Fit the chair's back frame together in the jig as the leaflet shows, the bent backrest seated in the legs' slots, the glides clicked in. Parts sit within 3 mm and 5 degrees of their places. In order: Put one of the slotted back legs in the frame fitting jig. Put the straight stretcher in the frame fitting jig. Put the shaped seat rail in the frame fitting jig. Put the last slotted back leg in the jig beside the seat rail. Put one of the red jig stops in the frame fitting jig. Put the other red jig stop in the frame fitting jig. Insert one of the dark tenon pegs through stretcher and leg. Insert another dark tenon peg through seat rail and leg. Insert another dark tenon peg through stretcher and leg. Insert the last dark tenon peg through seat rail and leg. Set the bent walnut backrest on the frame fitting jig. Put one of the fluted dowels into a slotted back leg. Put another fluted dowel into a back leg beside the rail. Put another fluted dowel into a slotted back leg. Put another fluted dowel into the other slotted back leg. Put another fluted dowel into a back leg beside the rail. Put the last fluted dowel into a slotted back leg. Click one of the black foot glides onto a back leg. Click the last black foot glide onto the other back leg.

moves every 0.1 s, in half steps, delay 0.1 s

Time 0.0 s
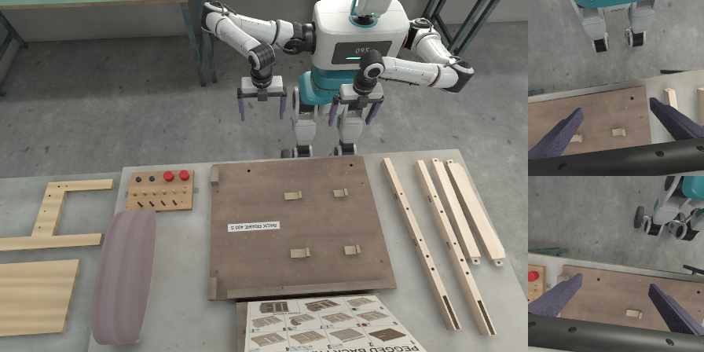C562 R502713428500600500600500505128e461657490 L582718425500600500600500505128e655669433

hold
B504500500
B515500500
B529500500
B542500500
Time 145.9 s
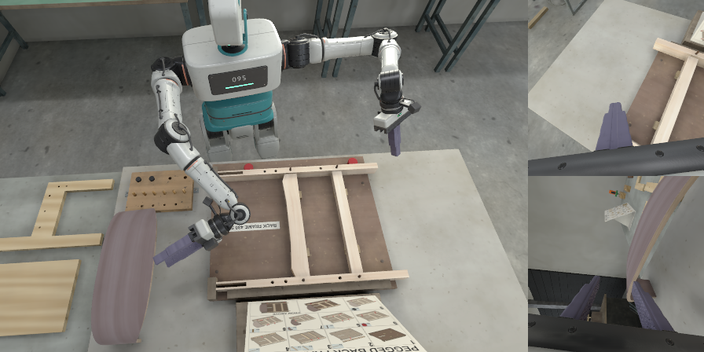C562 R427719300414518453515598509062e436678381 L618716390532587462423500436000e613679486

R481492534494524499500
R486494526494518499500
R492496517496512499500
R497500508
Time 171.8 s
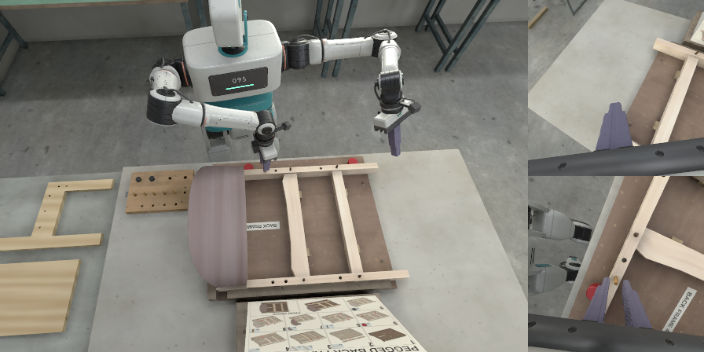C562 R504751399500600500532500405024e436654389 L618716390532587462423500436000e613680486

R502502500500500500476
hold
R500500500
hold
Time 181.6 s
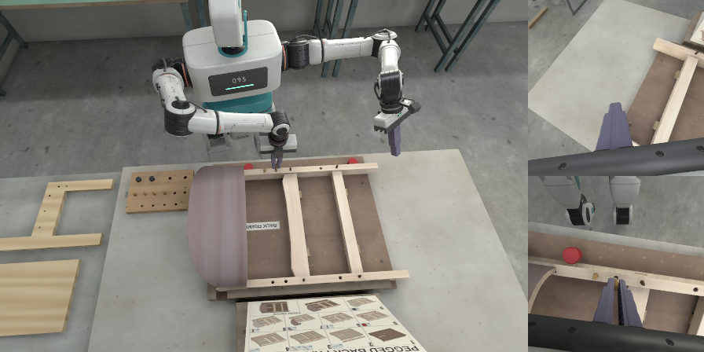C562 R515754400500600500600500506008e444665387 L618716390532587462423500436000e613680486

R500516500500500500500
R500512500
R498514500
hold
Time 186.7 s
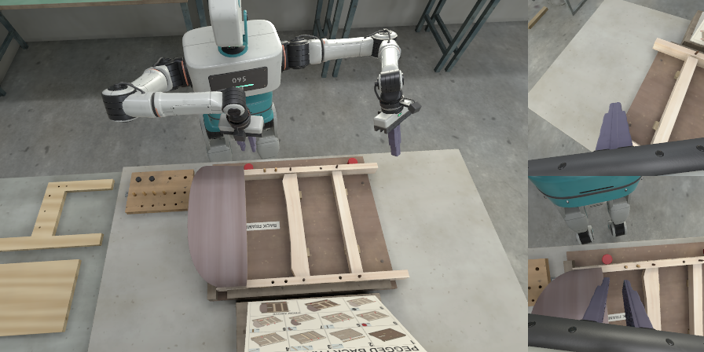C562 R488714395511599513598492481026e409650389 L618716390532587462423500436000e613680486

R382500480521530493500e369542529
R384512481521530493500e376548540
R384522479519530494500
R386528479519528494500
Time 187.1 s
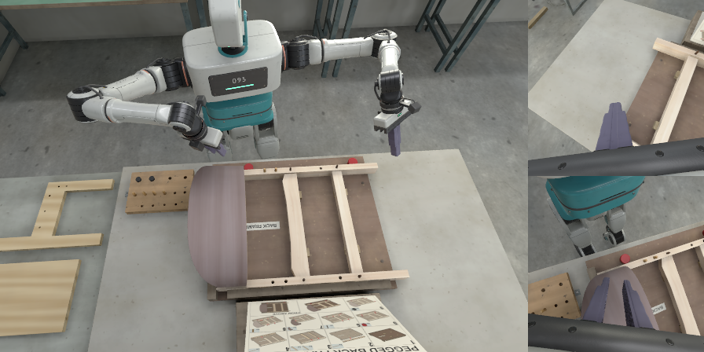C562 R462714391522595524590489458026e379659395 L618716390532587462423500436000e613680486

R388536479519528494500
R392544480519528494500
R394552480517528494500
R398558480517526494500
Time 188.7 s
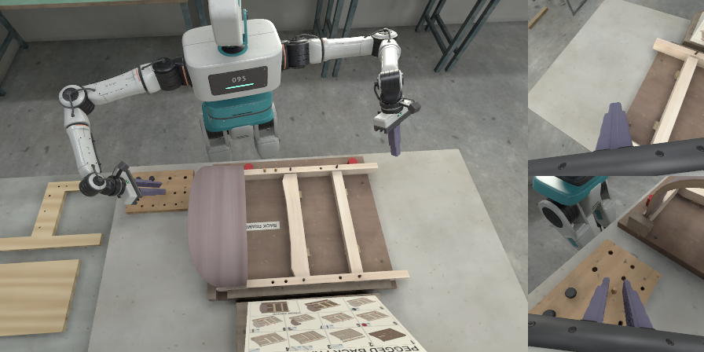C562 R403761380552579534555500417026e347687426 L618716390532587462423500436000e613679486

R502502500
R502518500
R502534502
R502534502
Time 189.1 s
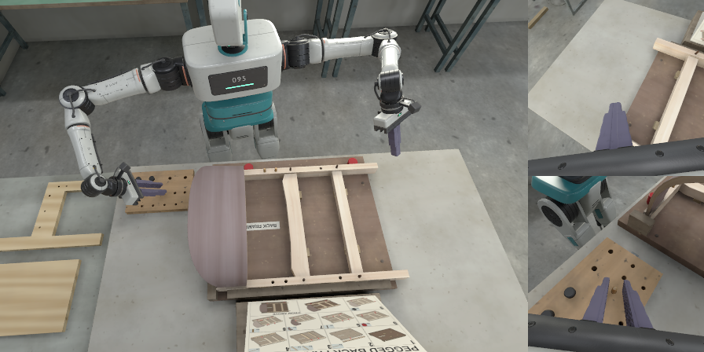C562 R404765380551579534555500417026e347688425 L618716390532587462423500436000e613679486

R500526500
R500514500
R500504500
hold
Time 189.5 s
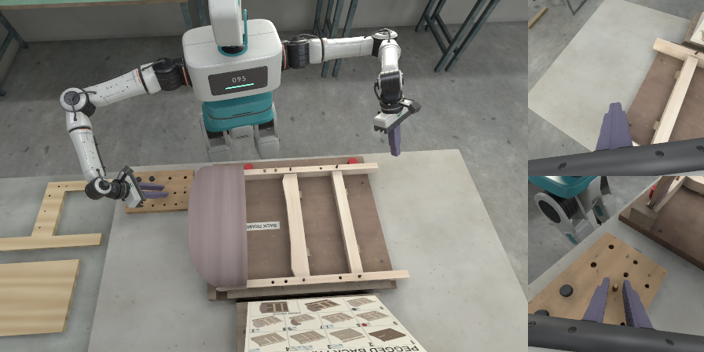C562 R404768380551579534555500417026e347688424 L618716390532587462423500436000e613679486

R500500500500500502474
hold
hold
hold
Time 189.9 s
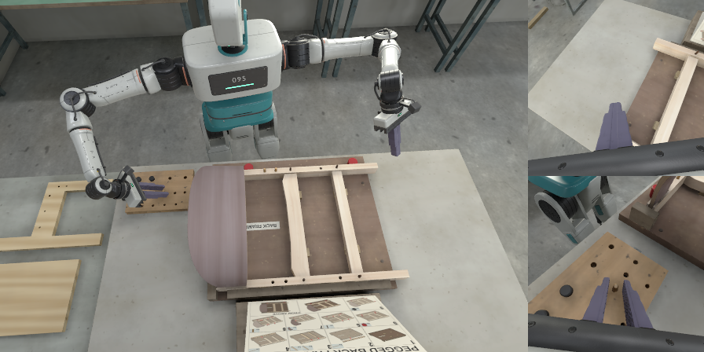C562 R404768380551579534555501417024e347688424 L618716390532587462423500436000e613679486

hold
hold
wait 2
R498478500
R497454506
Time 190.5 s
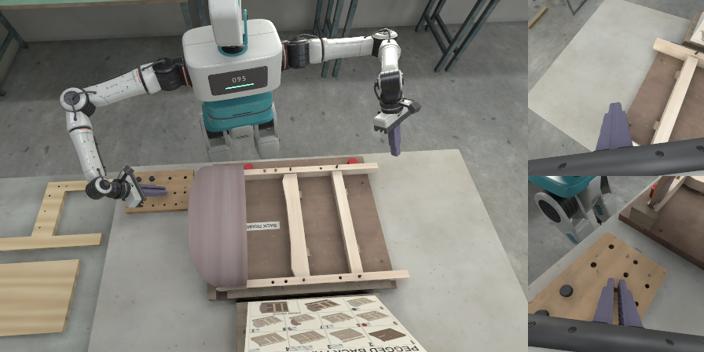C562 R404768380551579534555501417008e347688424 L618716390532587462423500436000e613679486

R496436534500502500500
R502428561
R533432573500504498500e479510570
R569442572502506498500e489514551
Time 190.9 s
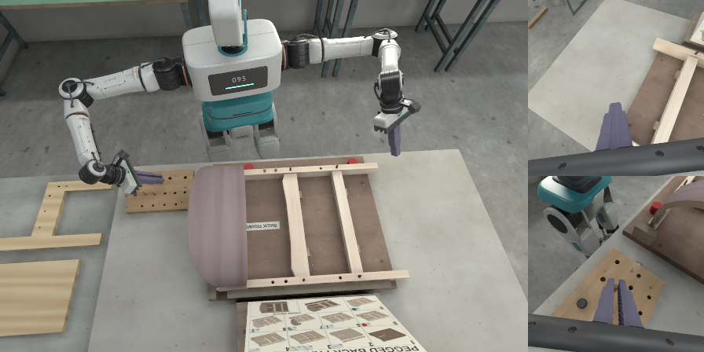C562 R404754389551580532554500416008e344688434 L618716390532587462423500436000e613679486

R597454563502506498500e497508522
R610464551502506498500e503498492
R617474544502506498500
R622480536500506498500
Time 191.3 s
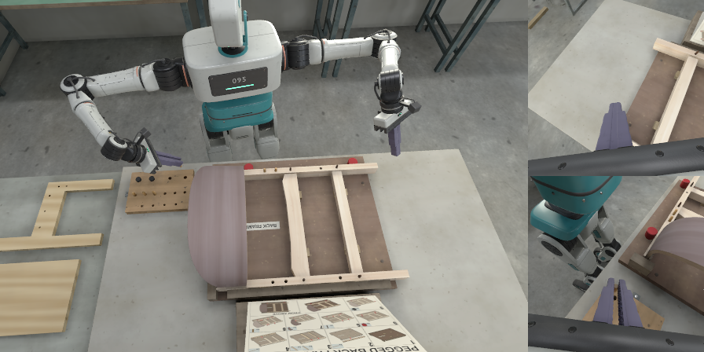C562 R425745402552580530550500413008e342689440 L618716390532587462423500436000e613680486

R625484533500506498500
R627486529501506496500e536472414
R628490525501508496500e552462400
R628492521500508498500
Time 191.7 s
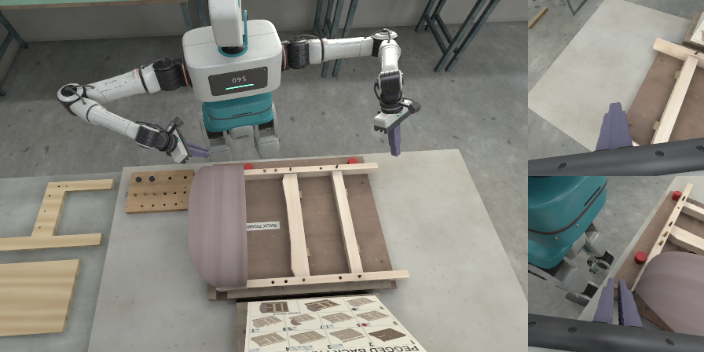C562 R452741409553580528546500411008e347685425 L618716390532587462423500436000e613680486

R629496519500506498500
R631496517501506496500e605460391
R631498515501508496500e622460401
R632500511500506498500e628460414
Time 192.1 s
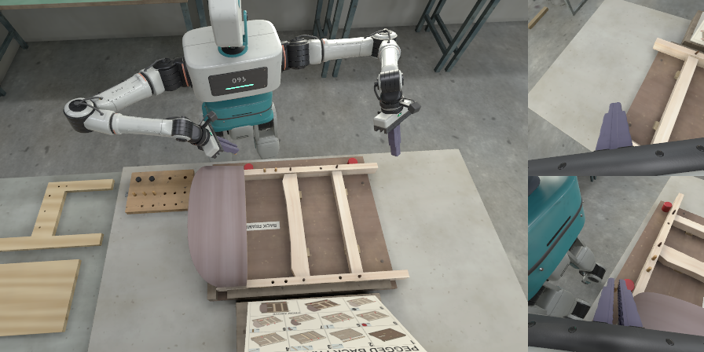C562 R480740413555580526542500409008e365676400 L618716390532587462423500436000e613680486

R632502507500506498500
R630504505500506498500
R631506503500506498500
R631508499500506498500
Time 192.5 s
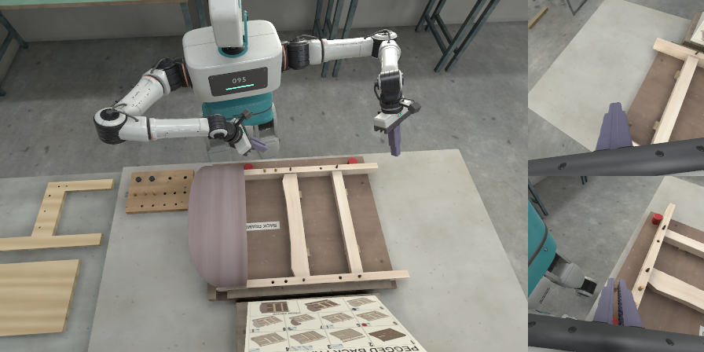C562 R507741414555580524539501408008e395669385 L618716390532587462423500436000e613680486

R632510495500506498500e633496487
R630514491498506498500
R629518485498506498500
R628520477498506498500
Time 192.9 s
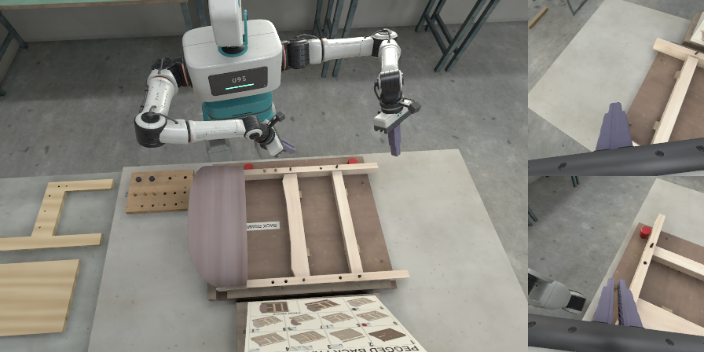C562 R539744412556580521535501406008e430670381 L618716390532587462423500436000e613680486

R619524467
R604528461500504498500
R575526466
R548520474
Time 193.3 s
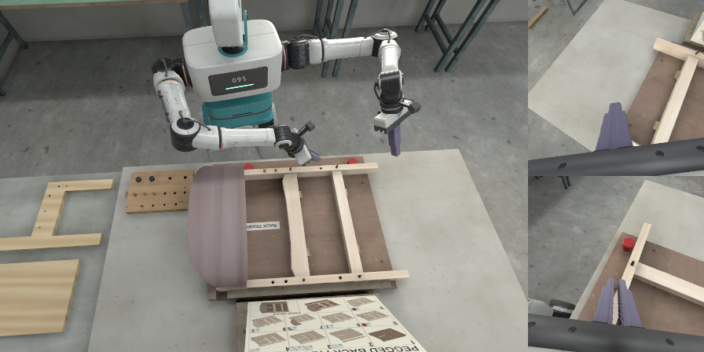C562 R558749406557580521533501405008e445678384 L618716390532587462423500436000e613680486

R526510485498502498500
hold
hold
hold
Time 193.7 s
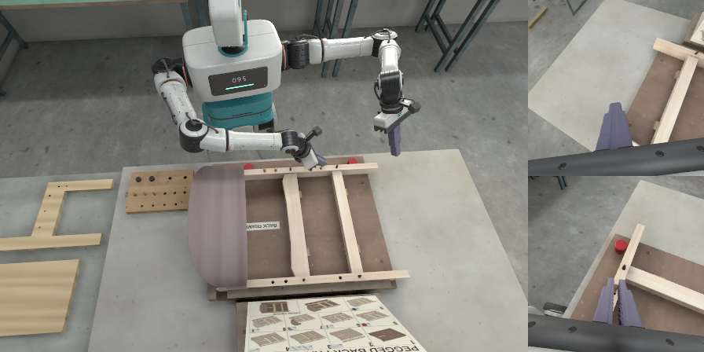C562 R563750403558579519532500405008e451682386 L618716390532587462423500436000e613680486

R500510498
R501522496
R500522498
R500518500
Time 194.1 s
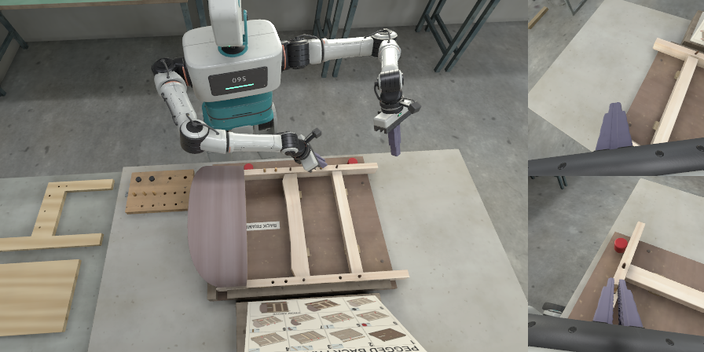C562 R563753403558579519532500405008e451684386 L618716390532587462423500436000e613680486

R500514500
R500514500
hold
hold
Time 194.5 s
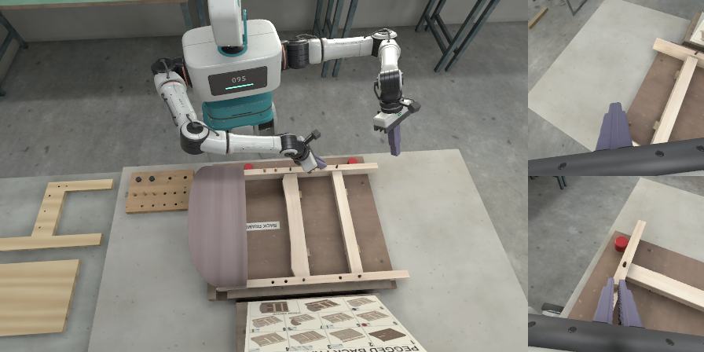C562 R563755403558579519532500405008e451685386 L618716390532587462423500436000e613680486

hold
R500506500500500500500
R500502500500500500516
R500500500
hold
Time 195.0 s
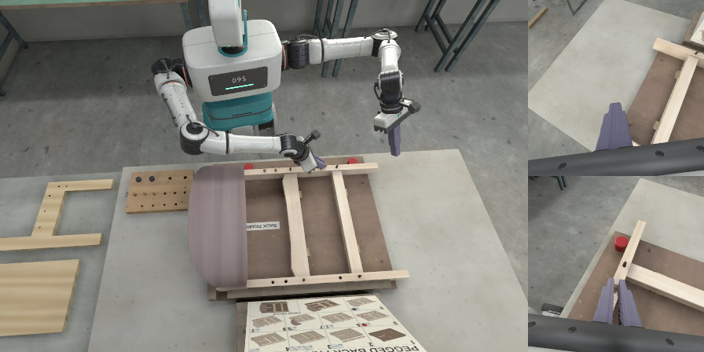C562 R563755403559579519532500405008e450685386 L618716390532587462423500436000e613680486

hold
hold
hold
R502496500
R502486500
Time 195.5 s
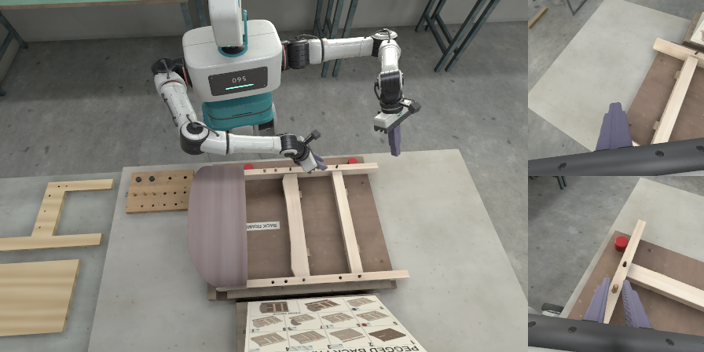C562 R563755403558579519532500405024e451685386 L618716390532587462423500436000e613680486

R500476500
R502476500
R504482501
R504490501
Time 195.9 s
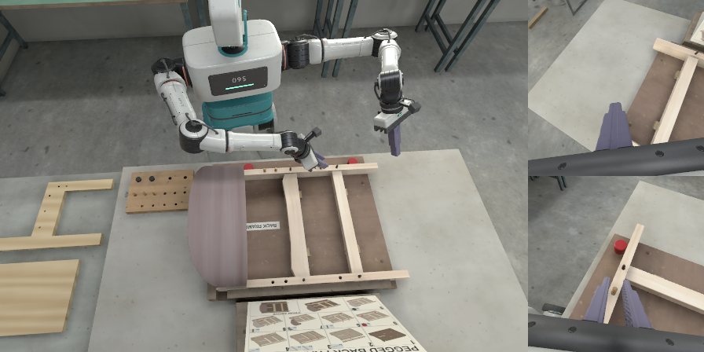C562 R564750403558579519532500405024e451683386 L618716390532587462423500436000e613680486

hold
hold
R500500500500500500476
hold
hold
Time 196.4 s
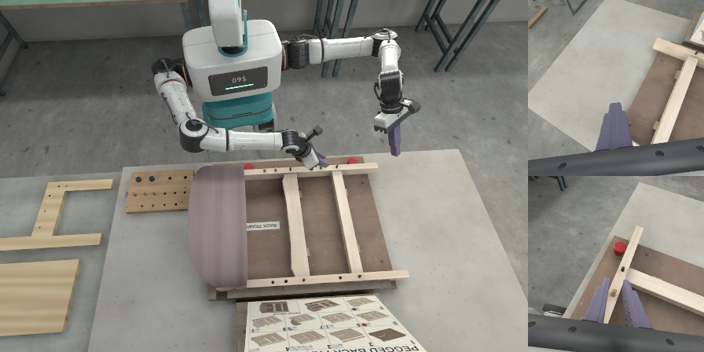C562 R564749403558579519532500405024e451682386 L618716390532587462423500436000e613680486

hold
hold
hold
R500502500
R500510500
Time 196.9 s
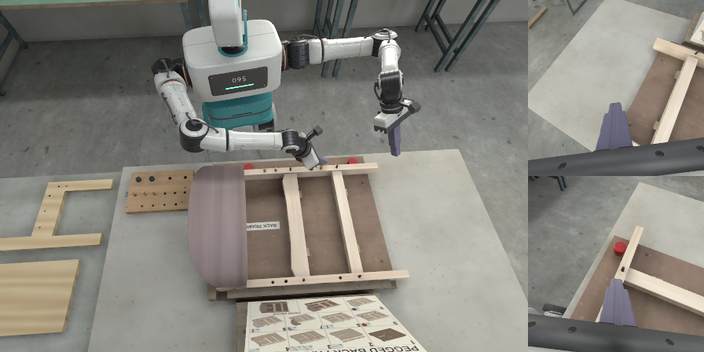C562 R564749403558579519532500405000e451682386 L618716390532587462423500436000e613680486

R500518500
R498522500
R496528501
R494536501
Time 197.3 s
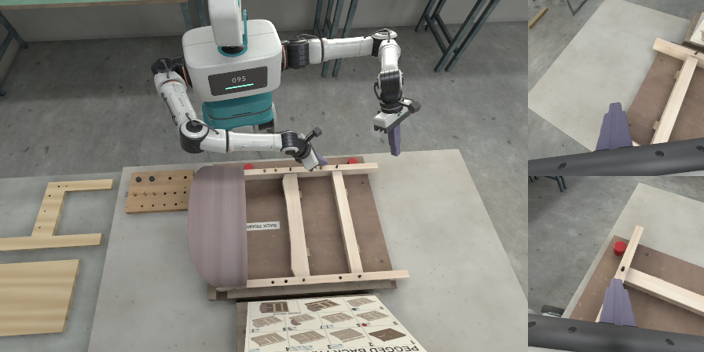C562 R564751403559578519531500405000e451684386 L618716390532587462423500436000e613680486

R492542501
R490546501
R492544501
R494536501
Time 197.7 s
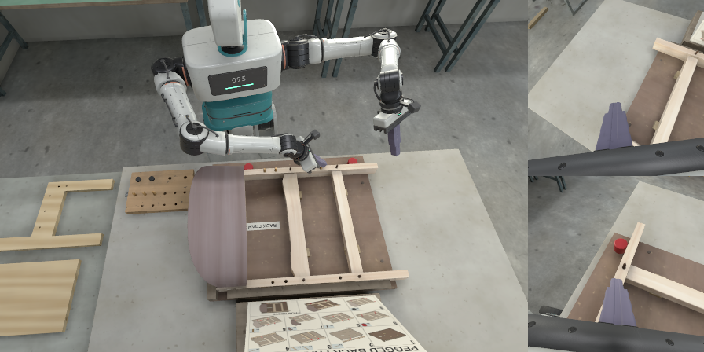C562 R564755403560577519531499405000e450686386 L618716390532587462423500436000e613680486

hold
hold
R496512499499500504500
R496484499500500502500
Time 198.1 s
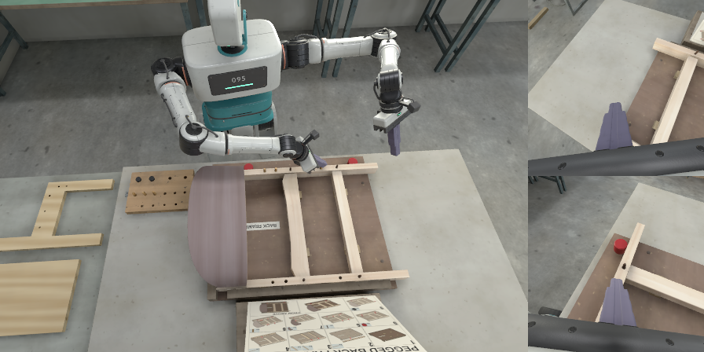C562 R564755403561577519531499405000e450686386 L618716390532587462423500436000e613680486

R487446494498498502500
R469412488494494503500e473436494
R439410476489488509500e455430492
R413422468486484514500e439440490
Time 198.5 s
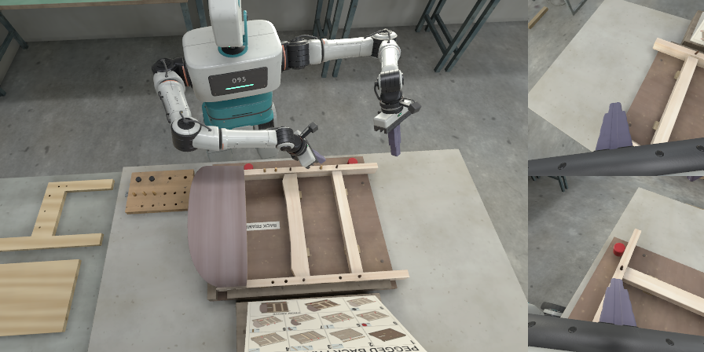C562 R559742401559579518534496406000e446679384 L618716390532587462423500436000e613680486

R396436460484482516500
R387450457482480516500
R383462456480480517500
R381468454479480519500
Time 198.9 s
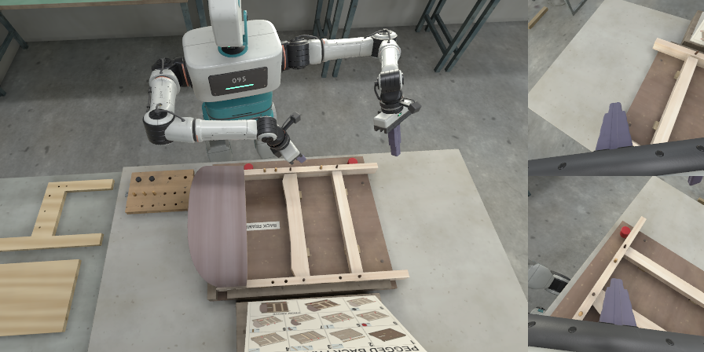C562 R536728392548587514547489412000e431667382 L618716390532587462423500436000e613680486

R377474451479478519500
R375478451479478519500
R375480451479480519500e425474514
R376482449479480519500e425476518
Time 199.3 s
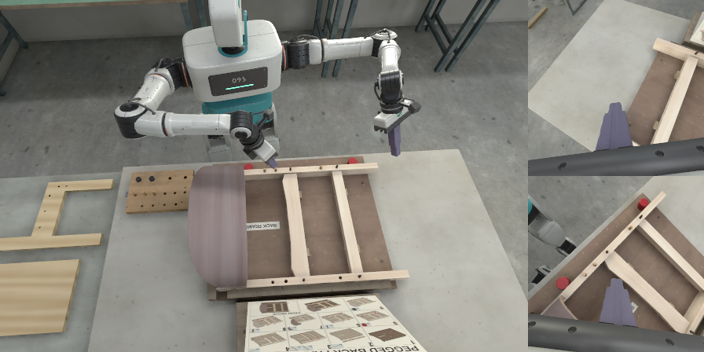C562 R509722382534594506562483423000e414661383 L618716390532587462423500436000e613680486

R376484449479478519500e427486519
R374488449479478519500e424492522
R374490449479478519500
R376490447479478521500
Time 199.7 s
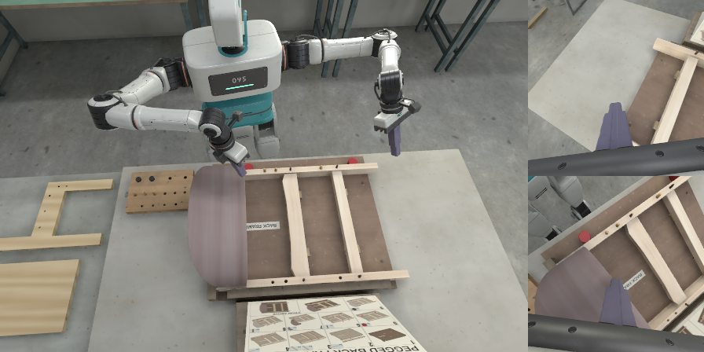C562 R482719371522598495575480437000e396658388 L618716390532587462423500436000e613680486

R376492447479480521500
R374494447479480519500e427508537
R374494449479478519500e428510541
R376494449477478519500e430520541
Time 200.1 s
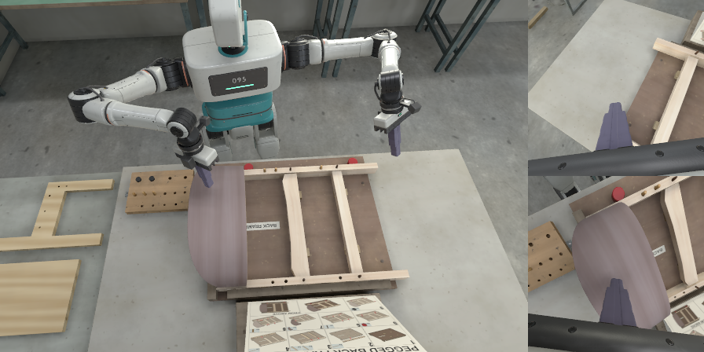C562 R455717360510598482587483453000e380659395 L618716390532587462423500436000e613680486

R376496447477480519500e432526543
R376498447479480519500e435526548
R378498448479480521500
R380500448477480519500
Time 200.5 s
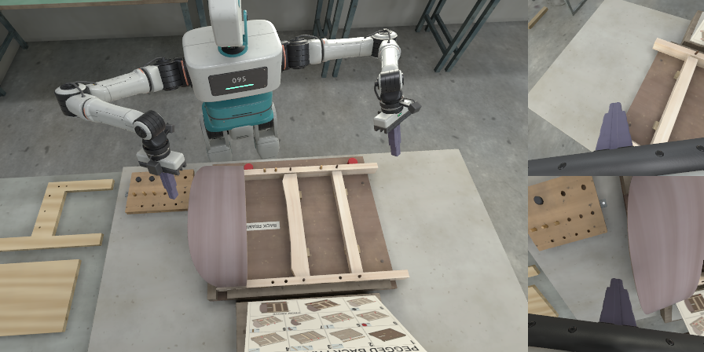C562 R425715348500594465596490472000e361666408 L618716390532587462423500436000e613680486

R384502450480480517500
R393504456482482518500
R422508467486488514500
R450508479491492509500
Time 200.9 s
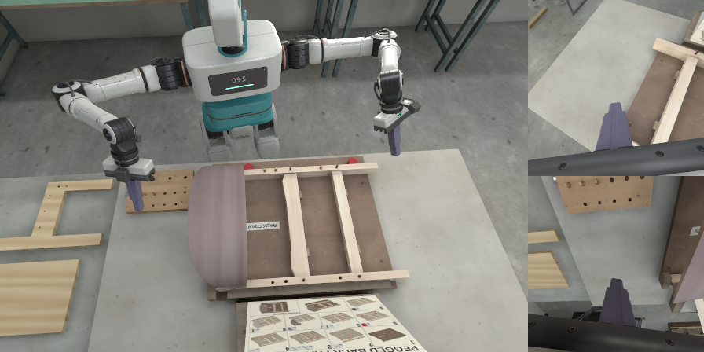C562 R404716339495588453599498485000e353674417 L618716390532587462423500436000e613680486

R475504489
R493502495498500502500
hold
hold
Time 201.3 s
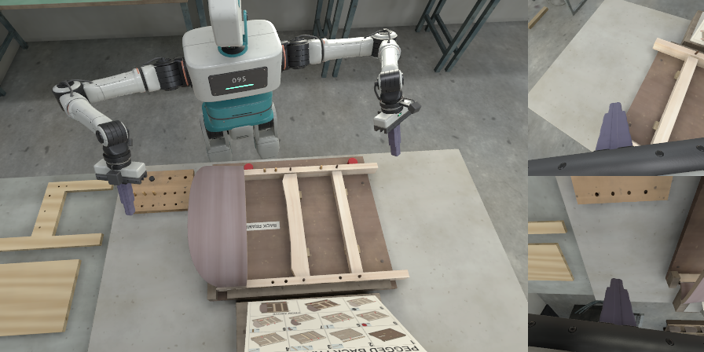C562 R399717337494587451599500488000e350677420 L618716390532587462423500436000e613680486

hold
hold
R502500502
hold
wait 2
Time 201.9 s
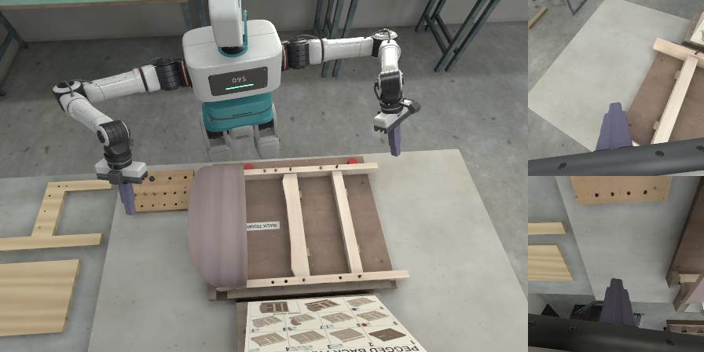C562 R400717337494587450599500488000e350677420 L618716390532587462423500436000e613680486

B500500497
B500500489
B500500477
L498500498 B500500464
R498500502 B500500453
